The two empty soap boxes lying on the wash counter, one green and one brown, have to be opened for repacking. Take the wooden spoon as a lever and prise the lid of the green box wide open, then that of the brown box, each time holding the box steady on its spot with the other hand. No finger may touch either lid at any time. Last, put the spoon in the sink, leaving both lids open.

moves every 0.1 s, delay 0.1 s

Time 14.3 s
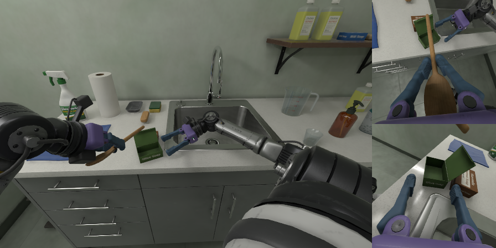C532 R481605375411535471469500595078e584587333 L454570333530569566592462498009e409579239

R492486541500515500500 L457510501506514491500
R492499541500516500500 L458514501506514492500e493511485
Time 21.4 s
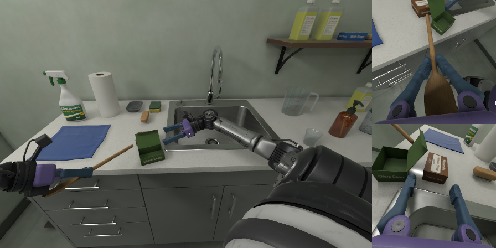C532 R477607393407535493492500600076e580588335 L430593329552562559585458469009e403591223

hold
R494503499 L503500506
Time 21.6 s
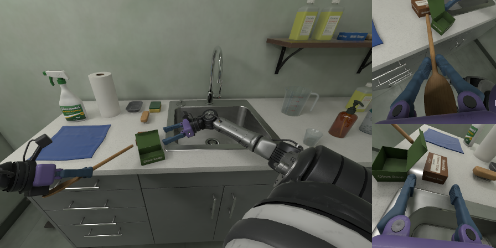C532 R477607392407535493492500600076e580588335 L430593329552562559585458469009e403591223

R487506499 L506500512
R484507499 L507502514
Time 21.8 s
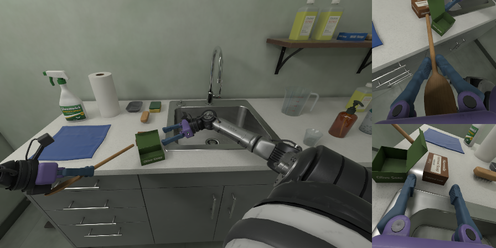C532 R475608392407535493492500600076e580588335 L431594331552562559585458469009e403591224

R485505499 L506505513
R487503499 L506506512
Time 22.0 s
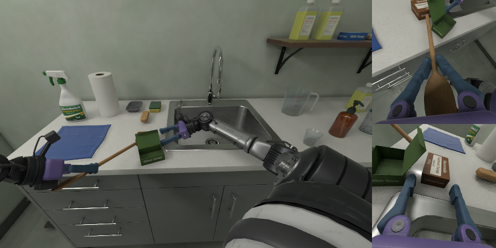C532 R472610392407535493492500600076e577589336 L432594334552562559585458469009e405589227

R490502499 L505506511
R494502499 L503504507
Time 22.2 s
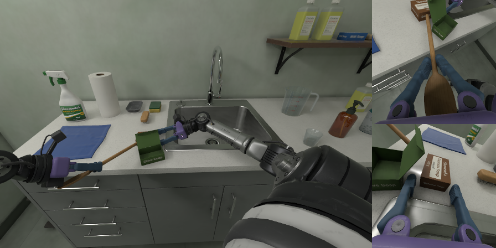C532 R469610392407535493492500600076e575590336 L433596337552562559585458469009e406589229

R496500500
R498500500
